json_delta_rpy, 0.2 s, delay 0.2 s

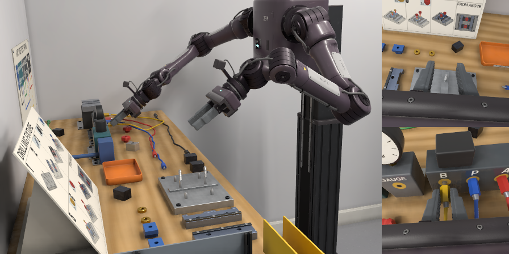R 678 -279 907, 80 -1 -60, -1 -100 0, 15. L 520 420 1059, 82 0 -58, 0 -100 0, 34. Base. Camera 825 1514 1358, -25 -93 -26, -96 27 -4

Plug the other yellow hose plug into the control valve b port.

{"right": {"position": {"x": 8.1, "y": 0.0, "z": 2.0}, "rotation": {"roll": 0.4, "pitch": 0.7, "yaw": 0.2}, "grip": 0.00}, "left": {"position": {"x": -0.5, "y": 0.0, "z": 0.2}}, "base": {"forward": -0.5, "left": -0.1, "turn_left": -0.1}}
